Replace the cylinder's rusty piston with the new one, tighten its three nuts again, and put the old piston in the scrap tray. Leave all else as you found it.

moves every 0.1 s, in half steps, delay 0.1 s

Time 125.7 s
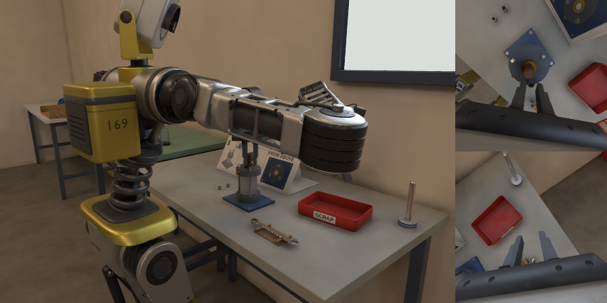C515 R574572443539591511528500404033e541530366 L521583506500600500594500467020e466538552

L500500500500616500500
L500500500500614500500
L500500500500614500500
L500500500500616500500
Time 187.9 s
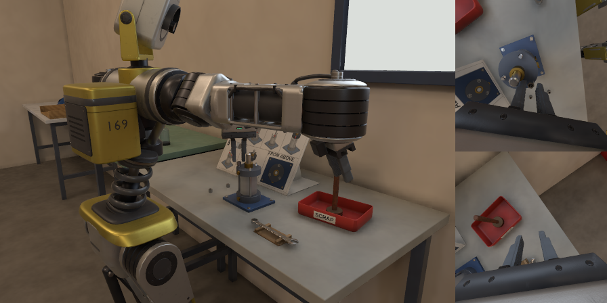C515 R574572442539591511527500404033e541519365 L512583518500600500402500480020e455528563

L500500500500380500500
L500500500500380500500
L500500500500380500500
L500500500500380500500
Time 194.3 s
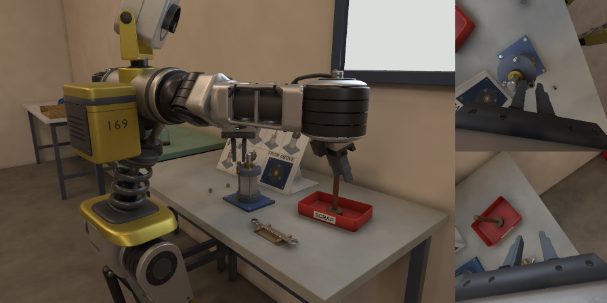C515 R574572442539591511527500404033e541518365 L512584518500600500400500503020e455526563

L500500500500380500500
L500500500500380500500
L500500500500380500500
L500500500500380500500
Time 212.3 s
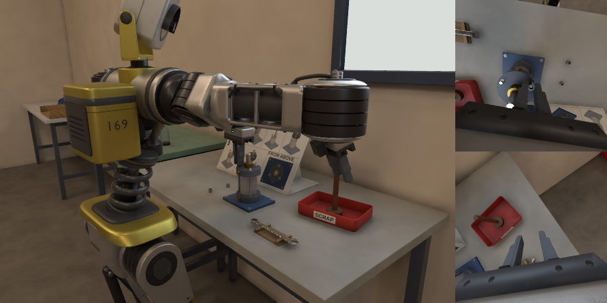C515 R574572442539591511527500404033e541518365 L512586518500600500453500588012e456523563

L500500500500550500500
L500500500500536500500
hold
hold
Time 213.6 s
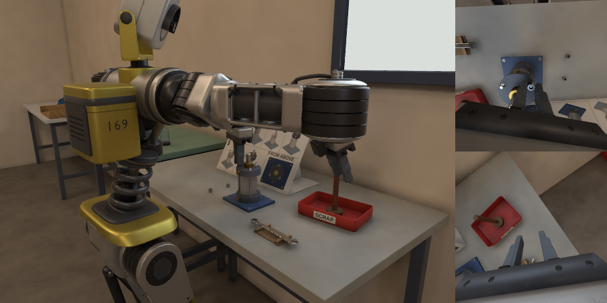C515 R574572442539591511527500404033e541518365 L512586518500600500463500593017e456523563

L500494500500498500500
L500488500500496500500
L500478504500484500500
L499472512500470500505
L498472526500448500500
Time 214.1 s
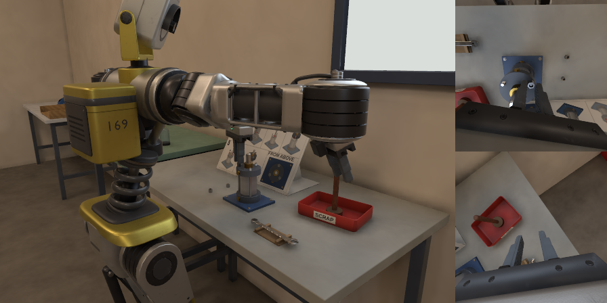C515 R574572442539591511527500404033e541518365 L512584518500600500458500591017e456522563

L495476541500430500500e474484516
L491494557500416500500e467492519
L489516565500406500500e464504521
L483538563500402500500e461514520
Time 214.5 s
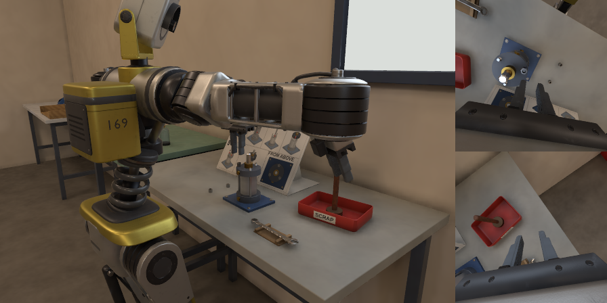C515 R574572442539591511527500404033e541518365 L511579527500600500420500560022e451519566

L480550560500402500500
L477560555500402500500
L476566549500402500500
L477568542500412500500
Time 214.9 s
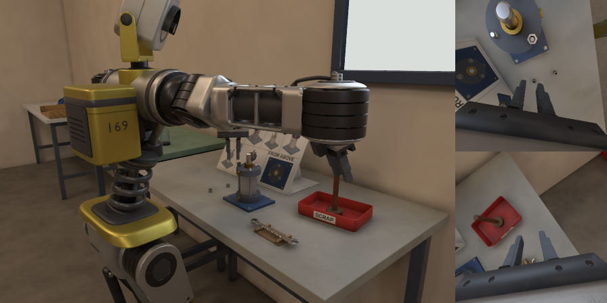C515 R574572442539591511527500404033e541519365 L507589540500600500400500490022e442524570

L481564537500426500500
L485554528500446500500
L490542516502464499500
L497528506502482499500
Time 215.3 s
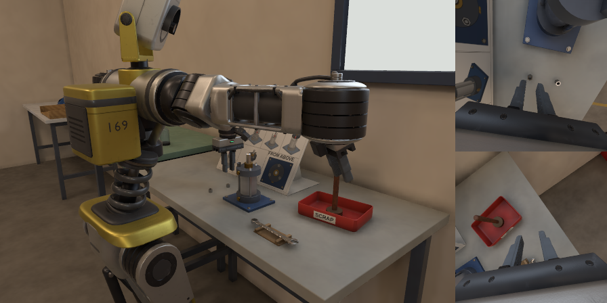C515 R574572442539591511527500404033e541519365 L503602547500600499418500442022e437531571

L499518503
L500508500500500500500
hold
hold
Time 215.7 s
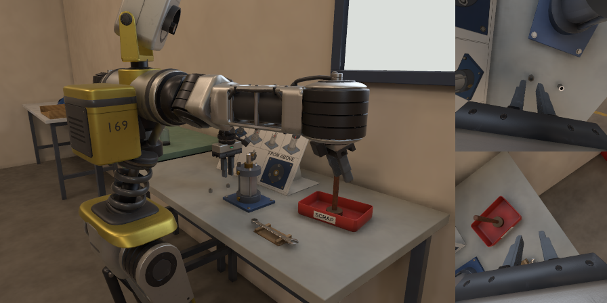C515 R574572442539591511527500404033e541519365 L502608549500600500426500433022e436533571

L500506500
L500514500
L500526500
L500532500
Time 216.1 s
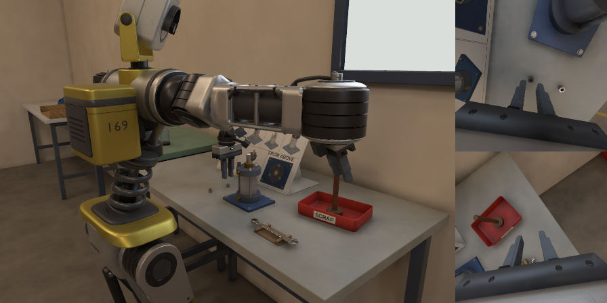C515 R574572442539591511527500404033e541519365 L502609549500600500426500433022e436534571

L500532500
L500530500500498500500
L500520500
L500512500
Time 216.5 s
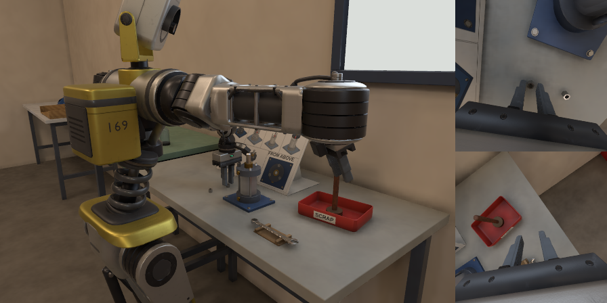C515 R574572442539591511527500404033e541519365 L502616549500600500426500432022e437537570

hold
hold
L502500499500500500478
hold
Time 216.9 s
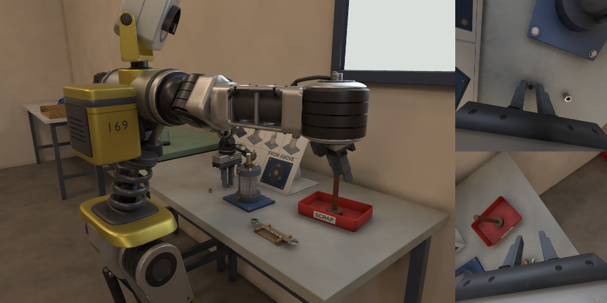C515 R574572442539591511527500404033e541519365 L502618549500600500426500432022e437538570

hold
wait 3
L500490500
L500480500500498500500
L503466496500486500500
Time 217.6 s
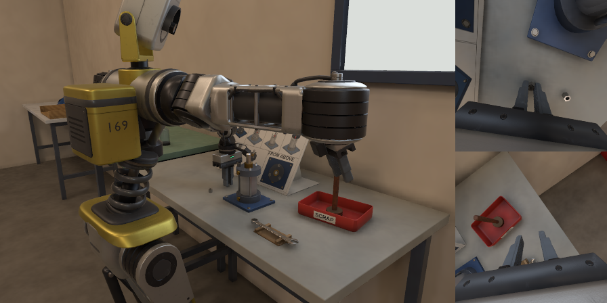C515 R574572442539591511527500404033e541519365 L502616549500600500427500432012e437538570

L504452491500472500500
L510438481500450500500
L513432473500428500500
L517430468500410500500e519472497
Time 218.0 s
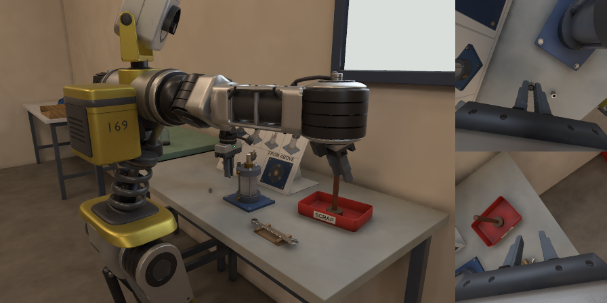C515 R574572442539591511527500404033e541519365 L504605546500600500449500414012e437534570

L520430465498398501500e522472495
L521430462498392501500e526474493
L518432461501392502500e528478492
L523436463501394502500e536474488
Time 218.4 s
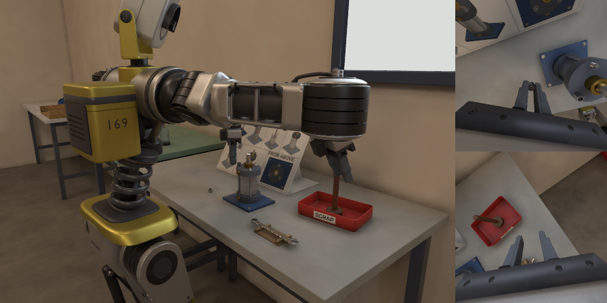C515 R574572442539591511527500404033e541518365 L508590538500600500522500403012e442528569

L530446459500394500500
L540460456500392500500
L548476454500392500500
L554494456500396500500
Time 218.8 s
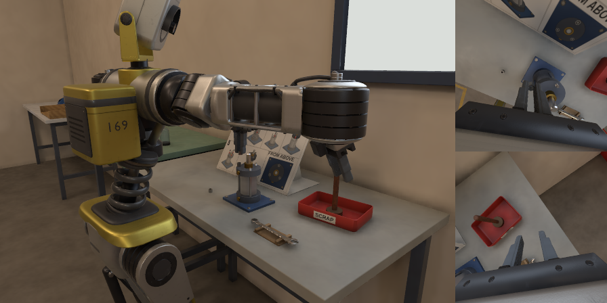C515 R574572442539591511527500404033e541519365 L515579529500600500585500448012e451524566

L553504459500406500500
L544512468499424498500
L531516477501444497500
L514516488500468500500
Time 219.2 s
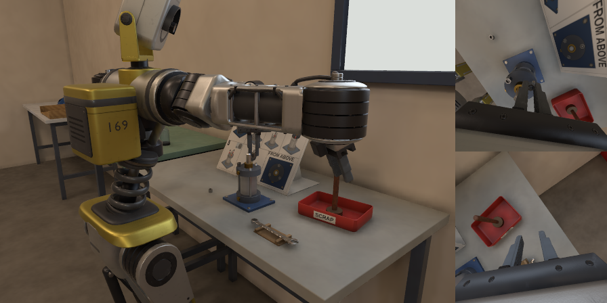C515 R574572442539591511527500404033e541519365 L525580521500600500600500509012e462525558

L504514495500488500500
L502508499500496500500
hold
hold
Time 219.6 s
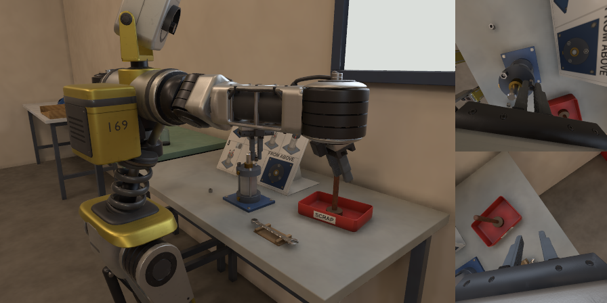C515 R574572442539591511527500404033e541519365 L527583520500600500598500520012e464526556

hold
L499502503
L499506503
L501510502
L500512500
L500510500
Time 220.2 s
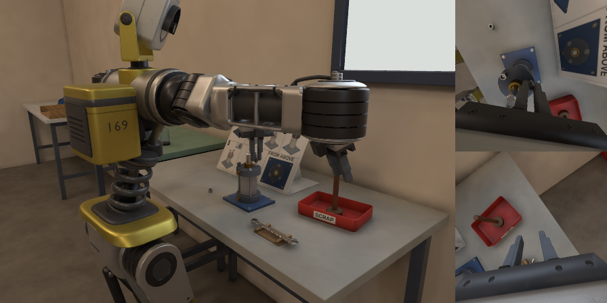C515 R574572442539591511527500404033e541519365 L527584520500600500598500519012e464527556

L500508500
hold
hold
L500500500500548500500
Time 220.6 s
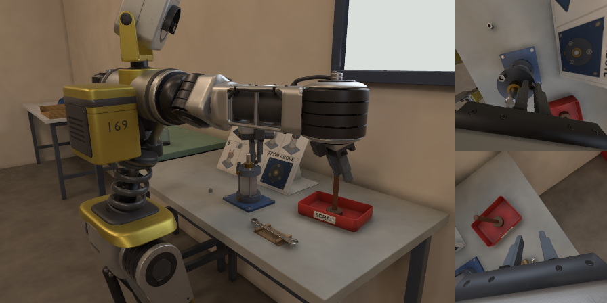C515 R574572442539591511527500404033e541519365 L527585520500600500598500519012e464527556

L500500500500598500500
L500500500500616500500
L500500500499616498500
L500500500499616498500
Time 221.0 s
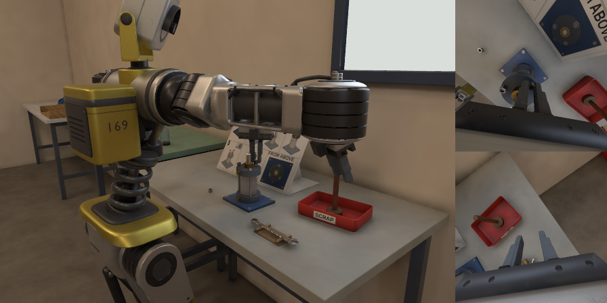C515 R574572442539591511527500404033e541519365 L527585520500600500593500463012e464527556

L500500500500616500500
L498500501500618500500
L498500501500618500500
L499500503500618500500
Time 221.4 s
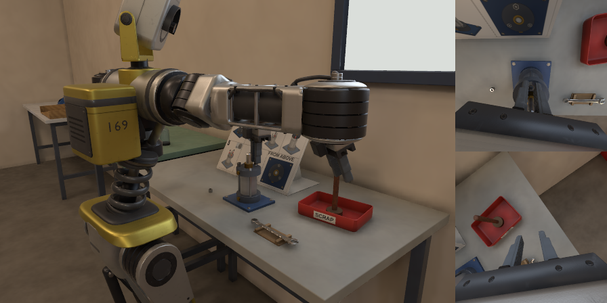C515 R574572442539591511527500404033e541519365 L527585520500600500531500405012e464526556

L499500503500616500500
L499500503500616500500
L499500503500618500500
L499500503500618500500
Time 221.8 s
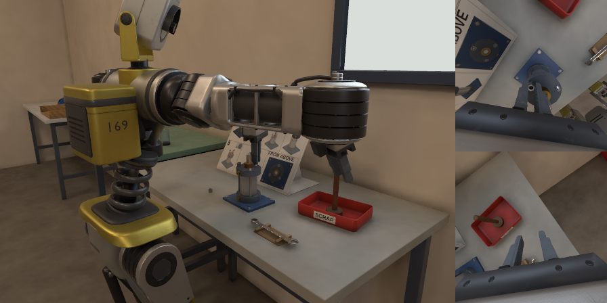C515 R574572442539591511527500404033e541519365 L527585520500600500457500410012e464526556

L499500503500616500500
L499500503502616499500
L499500503502618499500
L499500503500618500500
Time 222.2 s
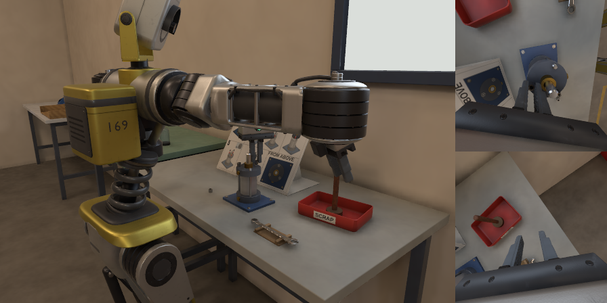C515 R574572442539591511527500404033e541519365 L527585520500600500401500486012e464525556

L499500503500616500500
L499500503500616500500
L501500502500614500500
L501500502502596499500
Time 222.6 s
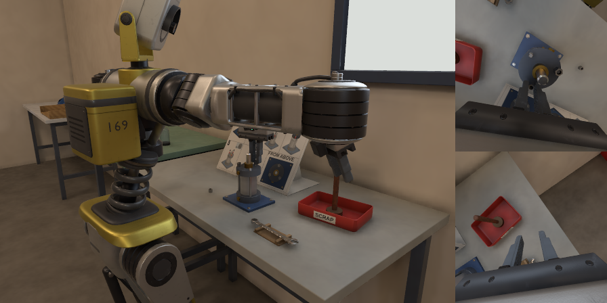C515 R574572442539591511527500404033e541519365 L527586520500600499426501568012e464525556

L501502502502574499510
L501500502500542500508
L501500502500514500500
L500500500
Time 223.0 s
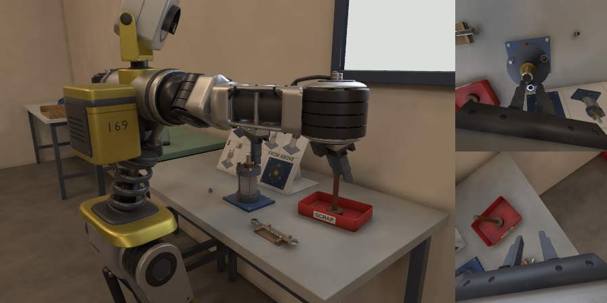C515 R574572442539591511527500404033e541519365 L527586520500600500473500596020e464524556

hold
L499494498500492500500
L499488498500478500500
L500488500500442500500
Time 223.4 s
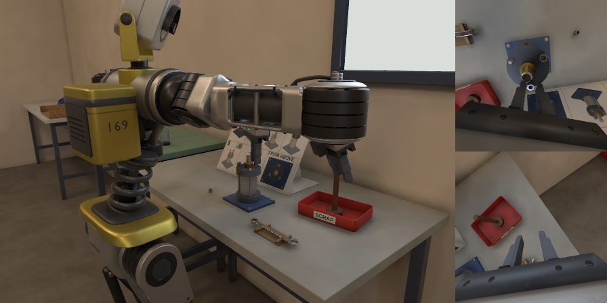C515 R574572442539591511527500404033e541519365 L527585520500600500472500596020e464524556

L500494500500406500500
L500498500500388500500e500492500
L500498500500384500500
L502500499500384500500
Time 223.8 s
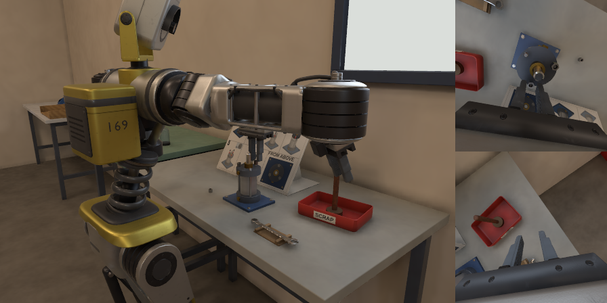C515 R574572442539591511527500404033e541519365 L526584520500600500422500563020e464523556

L499502498500384500500
L500500500500386500500
L500498500500386500500
L501500497500384500500
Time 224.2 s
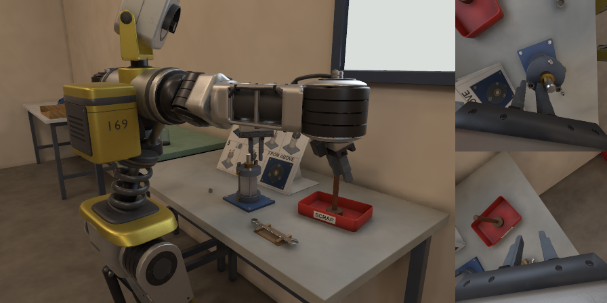C515 R574572442539591511527500404033e541518365 L527584520500600501402500481020e464523556

L499500498500384500500
L500500500500384500500
L501500502500384500500
L500502500500386500500
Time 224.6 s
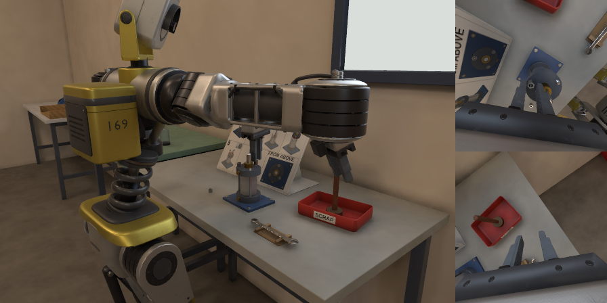C515 R574572442539591511527500404033e541518365 L527583520500600500451500413020e465523556

L500500500502386499500
L500500500502384499500
L500500500500384500500
L500500500500384500500
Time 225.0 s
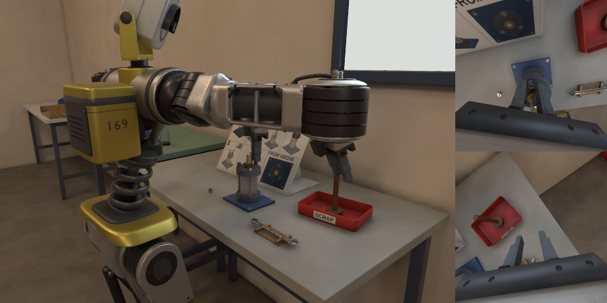C515 R574572442539591511527500404033e541518365 L527583520500600500534500406020e464524556

L500500500500388500500
L500504500500408500500
L500508500500432500500
L500510500500462500500
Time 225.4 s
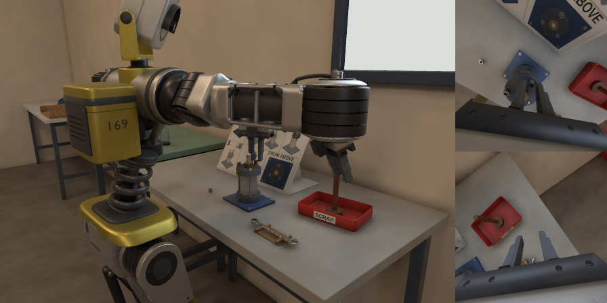C515 R574572442539591511527500404033e541518365 L527584520500600500591500458020e464525556

L500510500500486500500
hold
L500502500
hold
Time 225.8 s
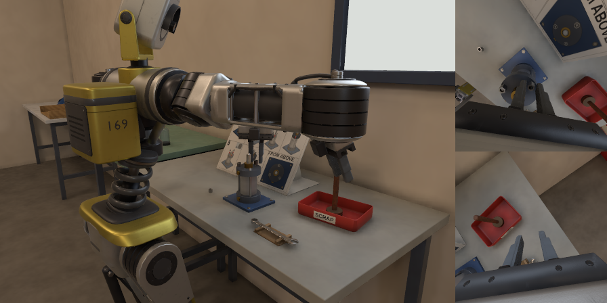C515 R574572442539591511527500404033e541518365 L527586520500600500597500475020e464526556

hold
L500500500500500500480
hold
hold
hold
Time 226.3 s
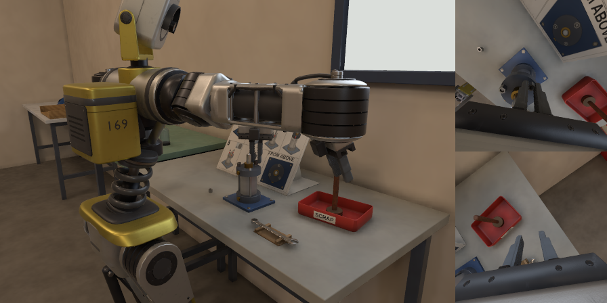C515 R574572442539591511527500404033e541518365 L527586520500600500597500475012e464526556

L500500500500528500500
L500498500500574500500
L499498498500604500500
L499498498500614500500
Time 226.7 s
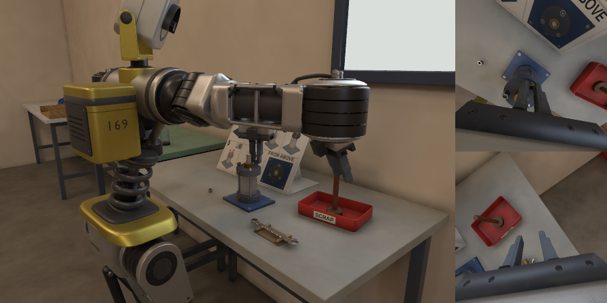C515 R574572442539591511527500404033e541518365 L527586520500600500582500442012e464526556

L499498498500618500500
L500498500500618500500
L500498500500616500500
L500498500500616500500
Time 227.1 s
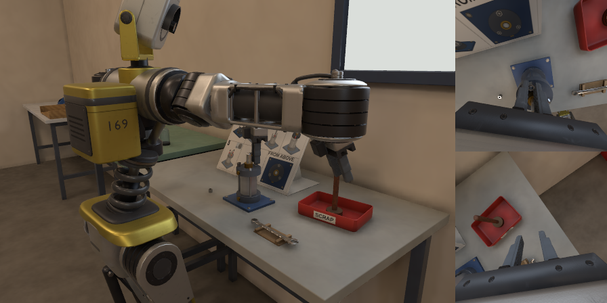C515 R574572442539591511527500404033e541518365 L527586520500600500508500400012e464525556

L500498500500618500500
L500498500500618500500
L500498500500616500500
L500498500500616500500
